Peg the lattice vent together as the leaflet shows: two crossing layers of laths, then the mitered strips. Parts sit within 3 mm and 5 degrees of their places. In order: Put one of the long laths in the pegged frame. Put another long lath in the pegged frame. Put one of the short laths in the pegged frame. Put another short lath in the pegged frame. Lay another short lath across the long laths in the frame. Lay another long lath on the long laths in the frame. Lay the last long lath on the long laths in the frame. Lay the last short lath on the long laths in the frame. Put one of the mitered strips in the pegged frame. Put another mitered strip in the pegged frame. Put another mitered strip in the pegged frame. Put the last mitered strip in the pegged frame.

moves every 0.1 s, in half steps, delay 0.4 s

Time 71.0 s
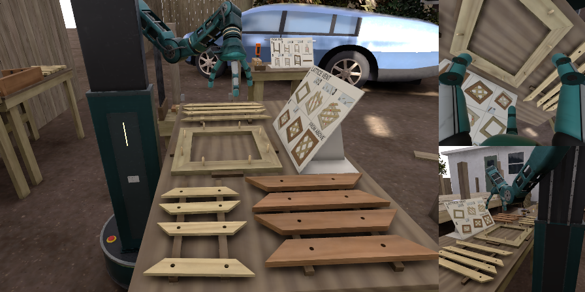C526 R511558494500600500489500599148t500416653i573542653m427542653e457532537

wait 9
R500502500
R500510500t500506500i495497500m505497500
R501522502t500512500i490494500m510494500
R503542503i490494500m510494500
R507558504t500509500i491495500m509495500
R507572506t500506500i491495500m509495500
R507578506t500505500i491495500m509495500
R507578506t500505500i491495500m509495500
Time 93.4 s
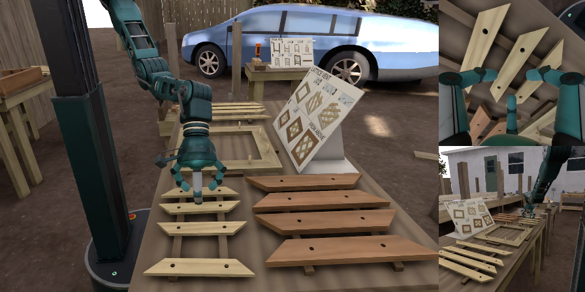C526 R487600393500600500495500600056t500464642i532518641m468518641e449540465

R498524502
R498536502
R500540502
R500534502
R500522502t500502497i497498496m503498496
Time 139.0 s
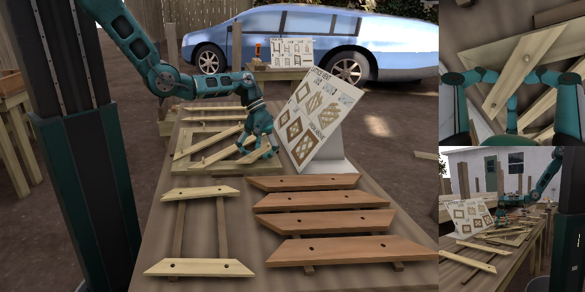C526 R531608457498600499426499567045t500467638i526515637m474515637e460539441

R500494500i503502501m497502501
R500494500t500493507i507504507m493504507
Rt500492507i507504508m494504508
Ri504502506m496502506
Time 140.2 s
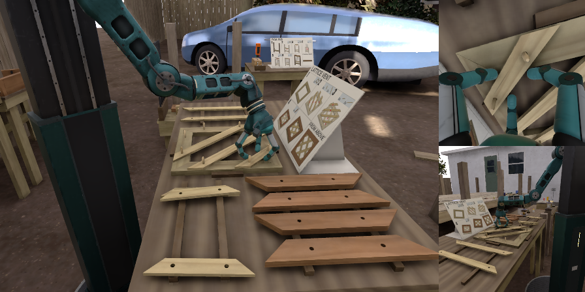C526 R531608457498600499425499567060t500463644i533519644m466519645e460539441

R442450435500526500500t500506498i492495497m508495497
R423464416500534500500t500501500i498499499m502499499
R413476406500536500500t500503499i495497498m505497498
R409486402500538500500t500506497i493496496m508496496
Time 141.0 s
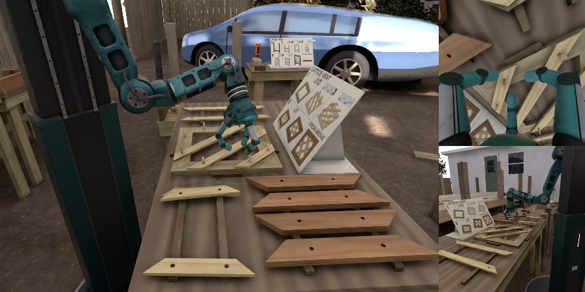C526 R513592437500600500446499584048t500466642i527516641m472516642e445547431

R432524425499530502500
R455522450500520500500
R475518473498512499500
R492512491497504500500
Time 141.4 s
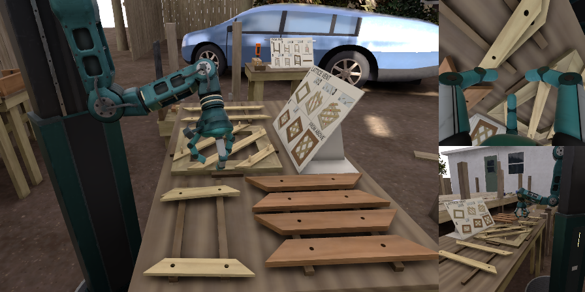C526 R494593417500600500473500596054t500464642i530518642m469518642e428550424

hold
hold
hold
hold
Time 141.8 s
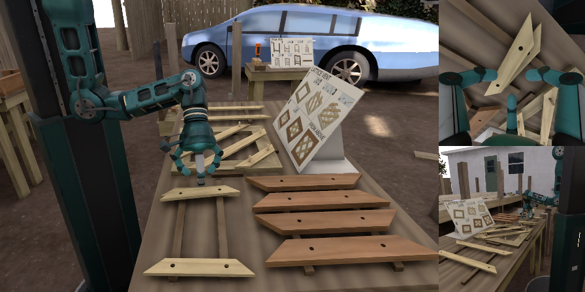C526 R486598407501600500485500599055t500464642i531518642m469518642e418550423

R500512500
R501524498
R501536498
R501542498
R500536500
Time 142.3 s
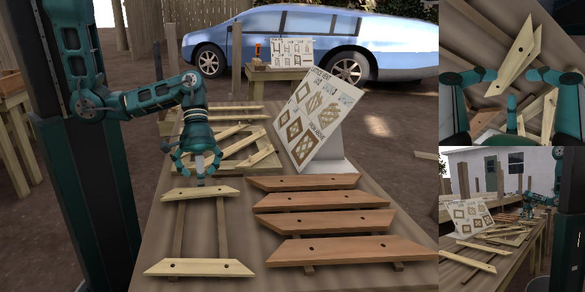C526 R486598407500600500485500599055t500464642i531518642m469518642e418550423

R500522500t500502498i498499496m502499496
R500516500t500503498i499499500m501499500
R500516500t500505498i496498499m504497499
R500516500t500502498i500500499m500500499
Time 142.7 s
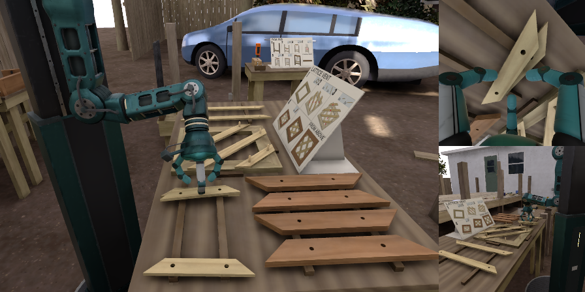C526 R486605407500600500485500599055t500464642i531518642m469518642e418550423

R500514500t500501500i497498498m503498498
Rt500502500i496497498m504498498
hold
Rt500504498i495497498m505497498
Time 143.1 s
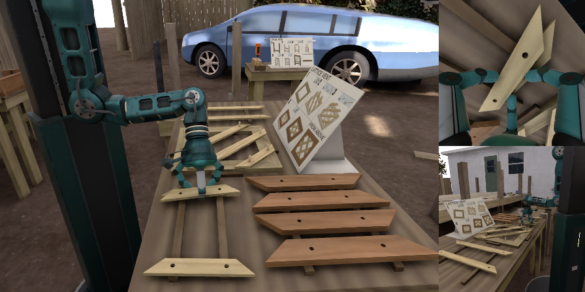C526 R486609407500600500485500599051t500467640i530517640m470517640e418550423

Rt500505497i495497497m506497497
Rt500507496i493496496m507496496
Rt500508494i493496496m507496496
hold
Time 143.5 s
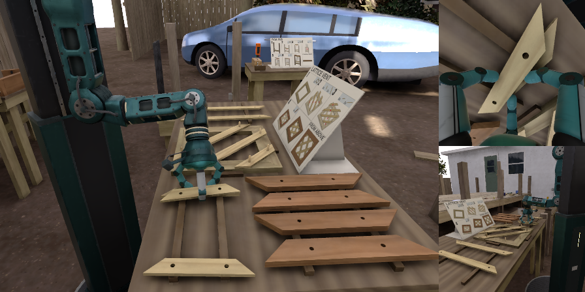C526 R487610407500600500485500599048t500466640i527516638m472516638e418550423

hold
R498496499
R497484500
R499466502
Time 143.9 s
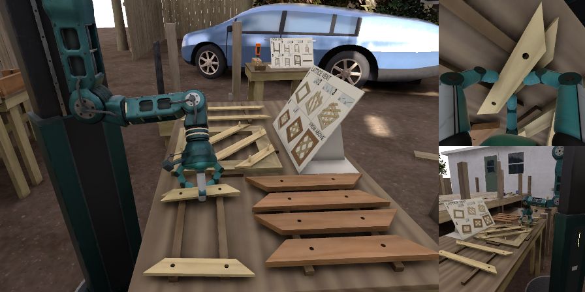C526 R487610407500600500485500599044t500467638i525514635m475514635e418550423

R503454515500496500500
R508450536497490500500
R512458570496480499500
R516474603496470499500
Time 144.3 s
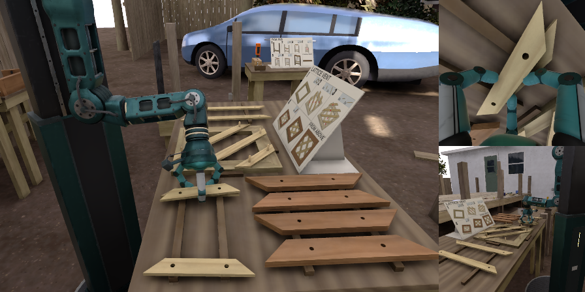C526 R486609407500600500485500599044t500466637i524514635m476514635e418550423

R517486626496464499500
R514490637494462501500
R508492640496464499500
R501494640496466499500
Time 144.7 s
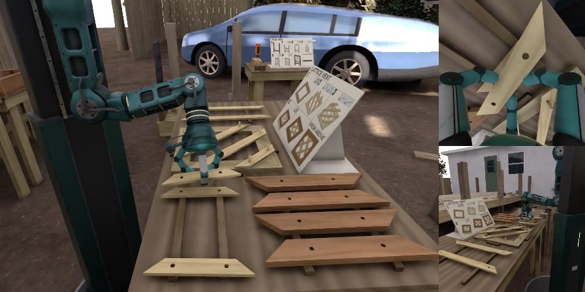C526 R487600415500600498478502597044t500466637i524514635m476514635e419550422

R492496638497470498500
R484498639497472498500
R477498639497476498500
R470500638497480498500
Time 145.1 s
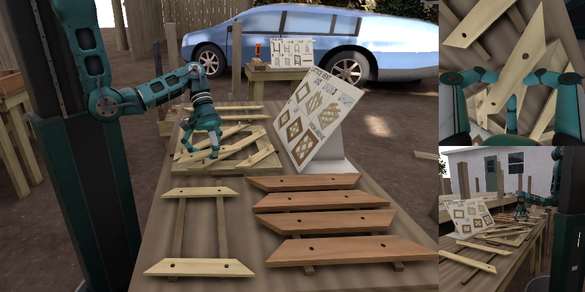C526 R490597442502600493453507588044t500466637i524514635m476514635e426550426

R462502635497484498500
R455502632495486496500
R452502625497488498500
R455504614497490498500
